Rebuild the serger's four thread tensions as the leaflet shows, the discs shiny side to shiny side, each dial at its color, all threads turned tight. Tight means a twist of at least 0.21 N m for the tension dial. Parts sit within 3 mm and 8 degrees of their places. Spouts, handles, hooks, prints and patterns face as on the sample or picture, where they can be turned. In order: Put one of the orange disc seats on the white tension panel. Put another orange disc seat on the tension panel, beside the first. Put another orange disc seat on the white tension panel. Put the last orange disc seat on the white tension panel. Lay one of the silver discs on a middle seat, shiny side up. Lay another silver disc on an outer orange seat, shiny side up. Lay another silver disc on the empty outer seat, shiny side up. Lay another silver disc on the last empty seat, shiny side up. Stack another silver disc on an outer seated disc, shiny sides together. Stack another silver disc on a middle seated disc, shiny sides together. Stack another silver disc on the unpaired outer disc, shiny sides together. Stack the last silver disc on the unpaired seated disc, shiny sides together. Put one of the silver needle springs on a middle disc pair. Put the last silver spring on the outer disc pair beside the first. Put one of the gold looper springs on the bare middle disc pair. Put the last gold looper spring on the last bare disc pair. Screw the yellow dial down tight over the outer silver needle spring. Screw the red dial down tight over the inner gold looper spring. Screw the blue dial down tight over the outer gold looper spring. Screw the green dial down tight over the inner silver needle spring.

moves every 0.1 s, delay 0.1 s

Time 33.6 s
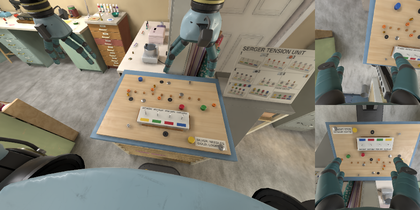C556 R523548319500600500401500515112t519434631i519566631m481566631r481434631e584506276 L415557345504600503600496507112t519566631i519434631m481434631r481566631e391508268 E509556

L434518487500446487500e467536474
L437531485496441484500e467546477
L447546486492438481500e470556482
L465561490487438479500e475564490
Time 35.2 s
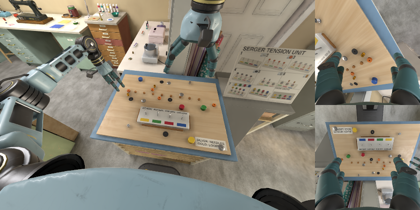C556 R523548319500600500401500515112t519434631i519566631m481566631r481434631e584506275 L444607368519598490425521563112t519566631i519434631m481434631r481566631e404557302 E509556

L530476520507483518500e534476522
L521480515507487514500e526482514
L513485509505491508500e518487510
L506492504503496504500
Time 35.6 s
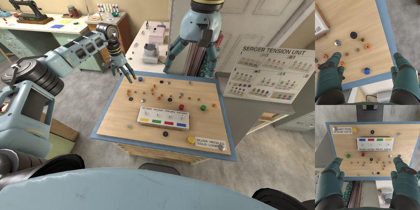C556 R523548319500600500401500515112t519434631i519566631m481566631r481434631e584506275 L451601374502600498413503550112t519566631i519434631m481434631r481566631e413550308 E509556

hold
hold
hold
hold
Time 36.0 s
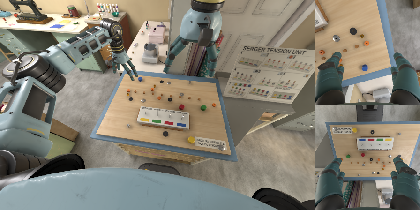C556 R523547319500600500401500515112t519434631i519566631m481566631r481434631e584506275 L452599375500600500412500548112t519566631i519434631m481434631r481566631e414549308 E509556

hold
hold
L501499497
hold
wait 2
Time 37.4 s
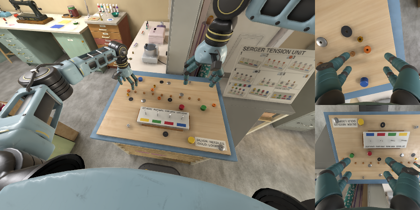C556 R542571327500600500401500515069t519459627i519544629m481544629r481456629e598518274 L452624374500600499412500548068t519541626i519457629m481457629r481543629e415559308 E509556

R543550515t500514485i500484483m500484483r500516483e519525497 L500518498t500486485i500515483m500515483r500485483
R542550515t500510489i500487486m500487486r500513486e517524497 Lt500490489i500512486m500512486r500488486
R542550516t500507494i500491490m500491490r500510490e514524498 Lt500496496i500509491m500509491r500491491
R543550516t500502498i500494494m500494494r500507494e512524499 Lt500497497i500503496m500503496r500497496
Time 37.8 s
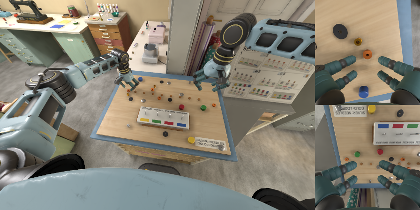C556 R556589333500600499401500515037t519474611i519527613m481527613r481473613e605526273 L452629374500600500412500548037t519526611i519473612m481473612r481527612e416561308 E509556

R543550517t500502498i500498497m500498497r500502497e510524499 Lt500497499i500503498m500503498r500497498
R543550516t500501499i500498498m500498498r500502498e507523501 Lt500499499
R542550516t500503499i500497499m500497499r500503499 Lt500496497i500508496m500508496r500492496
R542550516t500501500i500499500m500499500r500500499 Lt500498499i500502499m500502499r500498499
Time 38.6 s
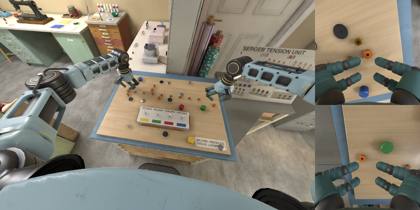C556 R586626345500600499401500515031t519476609i519524609m481524609r481477609e607544275 L452629374500600500412500548029t519523609i519478609m481478609r481522609e415561307 E509556

R509519504
Rr500499500e496503504
hold
hold
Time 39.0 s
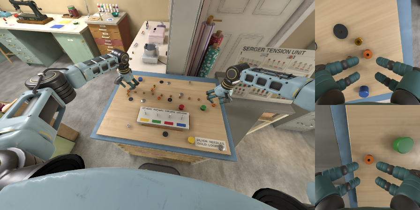C556 R588630345500600500401500515031t519476609i519524609m481524609r481477609e607547276 L452629374500600500412500548030t519523609i519477609m481477609r481523609e416561308 E509556

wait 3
R499499498
R499498498
hold
hold
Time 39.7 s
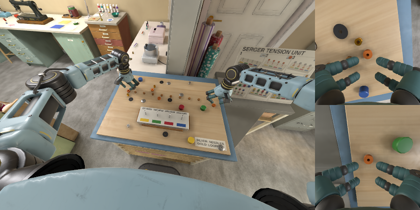C556 R587629345500600500401500515031t519476609i519524609m481524609r481476609e607546276 L452630374500600500412500548030t519523609i519477609m481477609r481523609e416561308 E509556

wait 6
L499499499
hold
hold
hold
L500511500
L500520500
L500523500
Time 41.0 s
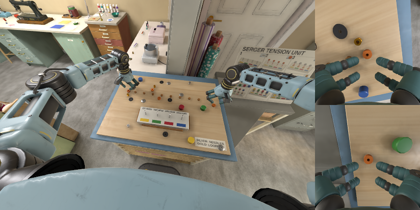C556 R587629345500600500401500515031t519476609i519524609m481524609r481476609e607546276 L452631375500600500412500548030t519523609i519477609m481477609r481523609e417562308 E509556

L499517499t500495500i500505500m500505500r500495500
hold
L500503498t500495500i500505500m500505500r500495500
Lt500495500i500505500m500505500r500495500
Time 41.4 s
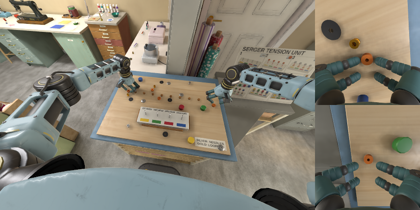C556 R587629345500600500401500515031t519476609i519524609m481524609r481476609e607547276 L452636375500600500412500548023t519519609i519480609m481480609r481520609e418564308 E509556

Lt500500501i500501500m500501500r500499500
Lt500497498i500507497m500506497r500494497
Lt500493495i500512492m500511493r500489493
Lt500491493i500515490m500513490r500487490
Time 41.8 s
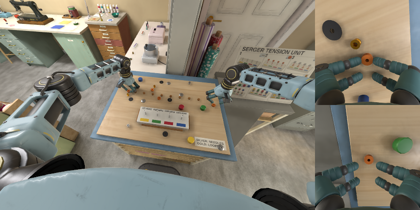C556 R587629346500600500401500515031t519476609i519524609m481524609r481476609e606547276 L452637375500600500412500548017t519516608i519483608m481487606r481513606e418564308 E509556

L499500499t500493495i500512492m500508494r500492494
L499494499t500492496i500512494m500503499r500497499
L500487498500502500500t500493498i500510496m500500503r500501503
L508477490500508500500t500496499i500506498m500496504r500504504
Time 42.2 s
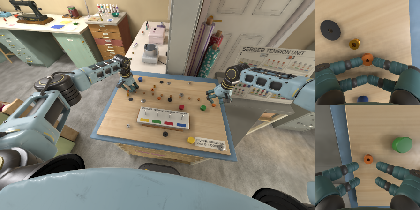C556 R587629345500600500401500515031t519476609i519524609m481524609r481476609e607546276 L452636375500600500412500548015t519515607i519484608m481493602r481507602e417564308 E509556

L517471480500516500500t500499500i500502499m500493505r500507505
L527472468500522500500t500499500m500493504r500507504
L535478459500526500500
L541483454500528500500t500498499i500504498m500499501r500501501
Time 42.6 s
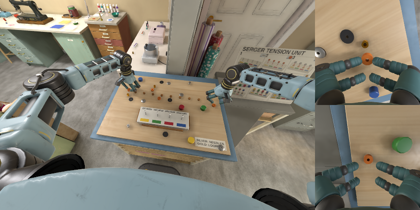C556 R587629345500600500401500515031t519476609i519524609m481524609r481476609e607546276 L460626366500600501426500567018t519516609i519482609m481487607r481514607e412560306 E509556

L542486453499528500500t500497498i500506497m500501499r500498499
L543487452499528500500t500496498i500507496m500503498r500497498
L543487452499529500500t500495498i500507496m500503498r500497498
L543487451499529500500i500507496
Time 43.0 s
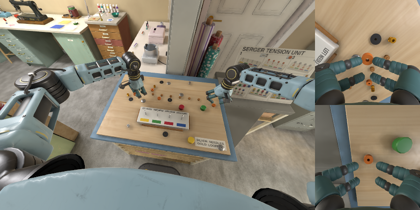C556 R587629345500600500401500515031t519476609i519524609m481524609r481476609e607546276 L473622351500600501449499586017t519516609i519483609m481488606r481512606e412559306 E509556

L543487452499529500500
L543487452499528500500t500497498i500506497
L543488452499528500500i500505497m500499501r500501501
L542489452499528500500m500498501r500502501
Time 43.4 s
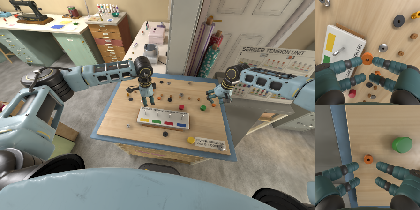C556 R587629345500600500401500515031t519476609i519524609m481524609r481476609e607547276 L491617333499600501485499599017t519516609i519483609m481489606r481511606e418558309 E509556

L540492455499527500500
L531498464499521499500t500498499i500504498
L521504475499514499500
L510505487500507499500
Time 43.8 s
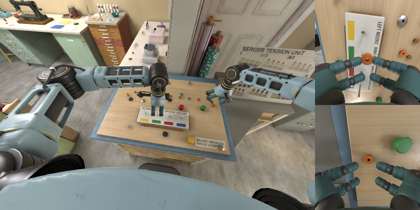C556 R587629345500600500401500515031t519476609i519524609m481524609r481476609e606547276 L502616321499600500511500599017t519516609i519483609m481488607r481512606e426559312 E509556

L504503494i500503498m500498501r500502501
Lt500498499
hold
L499500499499500500500
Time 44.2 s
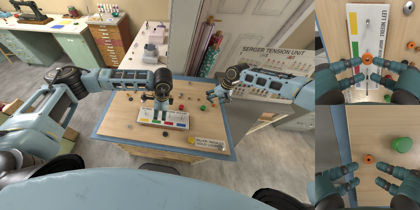C556 R587629345500600500401500515031t519476609i519524609m481524609r481476609e606547276 L504617318500600501515499599017t519516609i519483609m481486607r481514607e427559312 E509556

Li500504498
Lr500499500
L499499499m500501500
hold
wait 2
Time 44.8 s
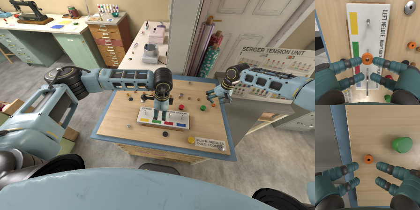C556 R587629345500600500401500515031t519476609i519524609m481524609r481476609e606547276 L504617319500600500515500599017t519516609i519483609m481487607r481513607e427559312 E509556

hold
hold
L499500500
Lm500499500r500501500
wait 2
R498510500
R496519500 L500501500
R496521500 L500503500
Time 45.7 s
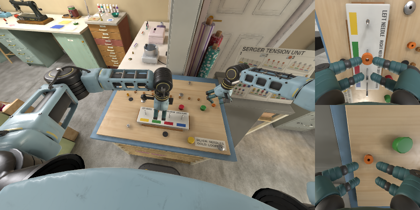C556 R587631346500600500401500515031t519476609i519524609m481524609r481476609e606548277 L504617319500600500515500599017t519516609i519483609m481486607r481514607e427559312 E509556

R498516500t500505500i500495500m500495500r500505500 L500505500m500501500
R499508499 L500508499r500499500
R499503499t500505500i500495500m500495500r500505500 L500511498
Rt500505500i500495500m500495500r500505500 L500515499
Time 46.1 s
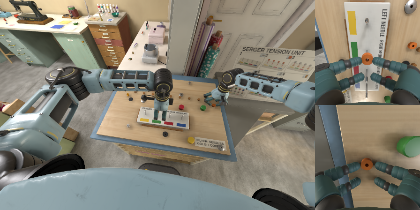C556 R586636346500600500401500515024t519481609i519520609m481520609r481480609e605550278 L504619319500600500515500599017t519516609i519483609m481487607r481514607e428561312 E509556

Rt500501500i500499500m500499500r500501500 L500518500
Rt500503498i500494497m500495497r500505497 L499521500
Rt500506495i500488492m500489493r500510493 L499521499i500505498
Rt500509494i500485490m500486490r500514490 L499517499t500497498i500505497m500501499r500499499
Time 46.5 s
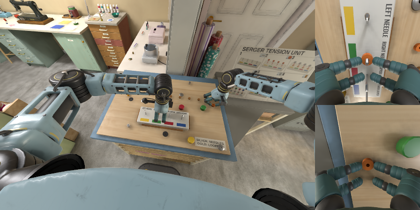C556 R586637346500600500401500515017t519484608i519517608m481514606r481486606e605550278 L504627319500600499515501599017t519516609i519483609m481487607r481513607e428564311 E509556

R500500499t500508495i500487492m500490493r500510493 L499510499i500504498
R500495499t500508496i500488493m500495498r500505498 Lt500499500i500501500m500501500r500499500
R498489498501502500500t500507497i500489495m500500502r500500502 Lt500501500i500499500m500498500r500502500
R493480496501508500500t500505499i500492497m500503504r500497504 Lt500504500i500497500m500496501r500504501
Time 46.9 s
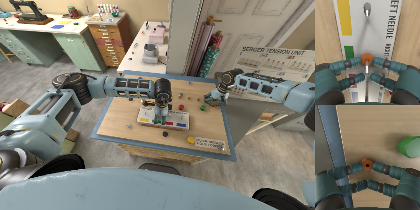C556 R587636346500600500401500515015t519485607i519516607m481506602r481494602e605550277 L504629319500600500515501599018t519516609i519482610m481488607r481512607e428565311 E509556

R485474492500515500500t500502500i500496499m500506505r500494505e502483497 L499497499t500506500i500495500m500494501r500506501
R472473487500523500500t500501500i500497499m500507504r500493504 L499488499t500505500i500495499m500493501r500507501e500494502
R460477482500528500500i500497499 L499477499501502500500i500498499m500494501r500506501
R452481479500532500500i500497498 L499467500500510500500m500496501r500504501
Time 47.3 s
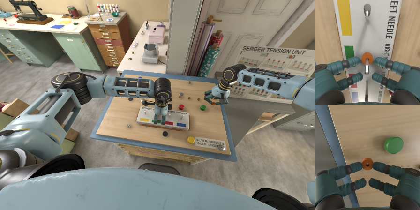C556 R578626342500600501408500539017t519484609i519517609m481513607r481487607e606542276 L504625319500600500516500599029t519522609i519477609m481480608r481520608e428562311 E509556

R450486477499533501500i500496497m500501500r500499500 L499462501500521500500i500501500
R449488476499533501500t500503498i500495497m500498499r500502499 L497462507500531500500r500501501
R449488476499533501500t500504497i500493496m500497498r500503498 L494466514500537500500t500499500
R449488477500533500500t500505497m500496498r500504498 L491477524500540500500
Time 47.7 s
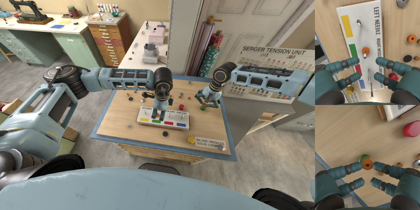C556 R561622335500600501430500572017t519484609i519517609m481512607r481488606e604538277 L503613321500600500546500589028t519522609i519478609m481478609r481522609e427556312 E509556

R449488477500533500500i500493496e483488512 L488488531500542500500
R449488477500533501500t500504498m500499500r500501500e481488513 L487500535500542500500
R449489477499533501500e478488514 L487508536501542500500
R449489477500533501500t500503499i500494497m500501501r500499501 L487512536501542500500
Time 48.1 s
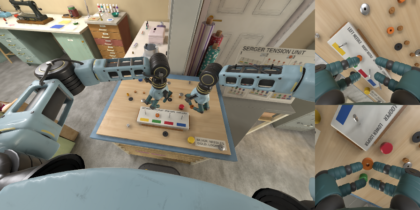C556 R545618328501600501460499591016t519484608i519517609m481510606r481490605e598534282 L500610331500600500580500560028t519522609i519478609m481478609r481522609e426554312 E509556

R450489477500532501500m500502501r500498501 L487514535501543500500
R451490477500531501500i500495497 L487514535501543500500
R455493479500529501500 L487514535501542501500
R465500484500523501500 L488514535501542500500
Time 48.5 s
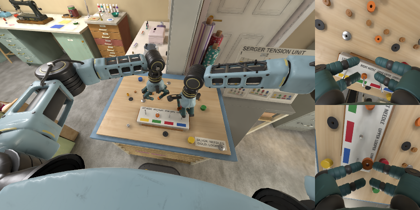C556 R528615320500600501497499600017t519484609i519517609m481512606r481488606e589531286 L495615344500600500599500512027t519522609i519478609m481478609r481522609e426555312 E509556

R477505489500516501500t500503498e482499508 L488514535501542500500
R489506493 L488514535501542500500
R496503496i500496498 L488514535501542500500
Rt500502499i500497498m500502501r500498501 L489515534501543500500
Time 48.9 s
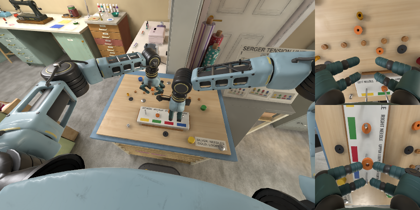C556 R520616316500600501515499599017t519484609i519517609m481512606r481488606e585530288 L491620357500600500593500462027t519522609i519478609m481478609r481522609e430557312 E509556

L489517533501542500500
Rm500502501 L491519527501536500500
L493519520501528500500
L496514511501517500500
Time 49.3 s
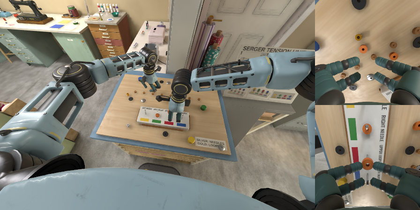C556 R520616316500600501515499599017t519484609i519517609m481514607r481486607e585530288 L487627369501600499562499421027t519522609i519478609m481478609r481522609e436559313 E509556

hold
hold
hold
Ri500496498
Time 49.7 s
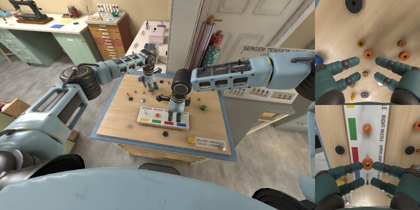C556 R520616316500600501515499599017t519484609i519517609m481514607r481486607e585530288 L487629371500600500556500417027t519522609i519478609m481478609r481522609e438560313 E509556

hold
hold
R500500499
R501500499 L501499498
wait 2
R500500499
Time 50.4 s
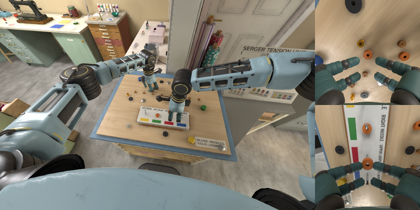C556 R520616316500600501515499599017t519484609i519517609m481514607r481486607e585530288 L487629371500600500556500417027t519522609i519478609m481478609r481522609e438560313 E509556

hold
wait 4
R501500498 L499510498
L499519497
R501502498 L499522497
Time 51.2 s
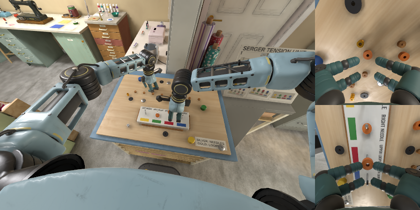C556 R520616316500600501515499599017t519484609i519517609m481514607r481486607e585530288 L487630371500600500556500417027t519522609i519478609m481478609r481522609e438561313 E509556

R501504499 L499516498t500495500i500505500m500505500r500495500
R500508499
R500511499 L500503498t500495500i500505500r500495500
R500515499 Lt500499500i500501500m500501500r500499500
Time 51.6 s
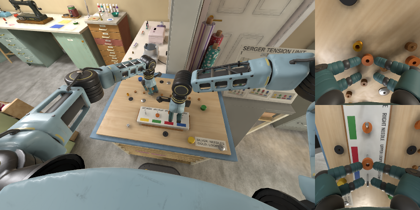C556 R520618316500600501515499599017t519484609i519517609m481514607r481486607e585532289 L487636370501600500556500417020t519518609i519481609m481482609r481518609e439563312 E509556

R500518499 Lt500496497i500506496m500505496r500494496
R500521499 Lt500493495i500512492m500511493r500489493
R500521499 Lt500491494i500514490m500512491r500488491
R500516499 Lt500493496i500512493m500508495r500493495
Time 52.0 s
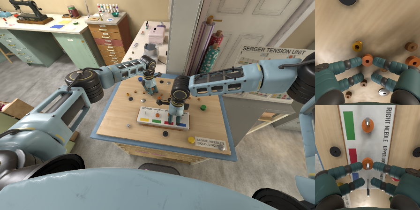C556 R520625316500600500515500599017t519484609i519517609m481514607r481486607e583535290 L487636370501600500556500417016t519516607i519484607m481489604r481510604e439563312 E509556

R500510499500500500500t500501499i500497498 L499499499t500492496m500503499r500497499
Rt500501500i500499500 L499494499t500493497i500510495m500500503r500500502
Rt500499500i500501500m500501500r500499500 L499487497t500494498i500509496m500498503r500501503
R500499499t500497500i500503500m500503500r500497500 L499476488t500495498i500508496r500502502
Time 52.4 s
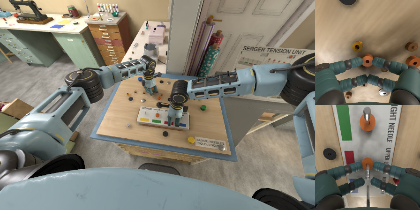C556 R520628316500600500515500599018t519483609i519518609m481514607r481486607e583537291 L487635370501600500556500417016t519515608i519483608m481493603r481507603e438562312 E509556

R500497498t500495500i500505500m500506500r500494500 L497470476500498501500t500496498i500507496m500497502r500503502
R500489498t500493500i500506500m500508501r500492501 L495469461500497501500t500497498i500506497m500496502r500504502
R500478498t500496500i500504500e504487496 L492473449500496501500t500497499i500505498m500496502r500504502
R504464497500498500500m500504501r500496501e509480492 L491477441500496500500m500497502
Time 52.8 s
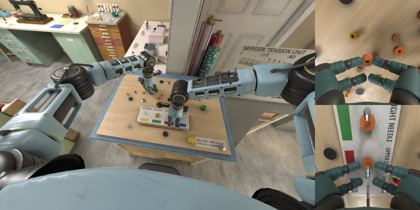C556 R520625316500600500515500599031t519477609i519524610m481521608r481479608e584535290 L485625359500600501559501419017t519516608i519483609m481489606r481511606e426558311 E509556

R511455493500496500500e517475486 L491480438499496500500m500499501r500501501
R526462484499494499500 L491481437499496500500i500506497
R540477475499493499500r500499501 L492482438499496500500
R550495469499492499500 L492484438499496500500
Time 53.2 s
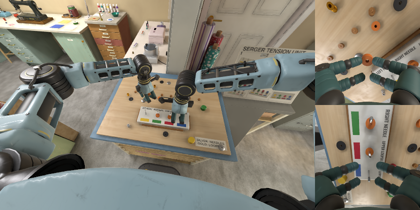C556 R526613313500600500510500599031t519476609i519524610m481523609r481477608e593528283 L483619340500600502562501421017t519516609i519483609m481488607r481512607e412555307 E509556

R554506467499492500500 L493487441498496501500
R555512466499492500500e545507460 L494494453498497501500
R554514466499492499500e546515455 L495502467
R553515466499492499500e545528449 L497505482
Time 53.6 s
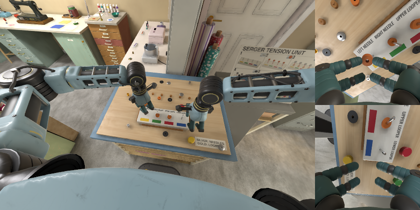C556 R544615302499600500501500600031t519476609i519524610m481523609r481477609e610530269 L480615322500600502565501424017t519516609i519483609m481488607r481512607e405554304 E509556

R553515466499492499500e544540440 L499503492499499500500
R554515466499492499500e539540431
R554515466500492499500e530537424
R552516466500492499500e519532423
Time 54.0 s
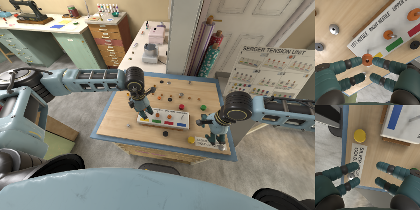C556 R563620291499600500491500600031t519476609i519524610m481523609r481477609e624544245 L479616319500600501566501425017t519516609i519483609m481488607r481512607e405555303 E509556

R548517468500493499500 Le501497501
R538518475499494499500
R526518483499496499500 L499500499
R514513491
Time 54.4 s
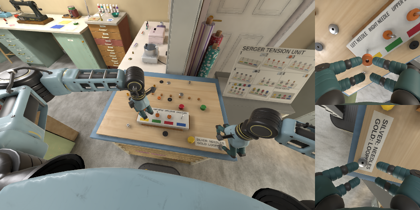C556 R579627281499600500482500598031t519476609i519524610m481523609r481477609e626551224 L479616319500600500566501425017t519516609i519483609m481488607r481512607e405554304 E509556

R505506496
hold
R499500498500500499500
hold
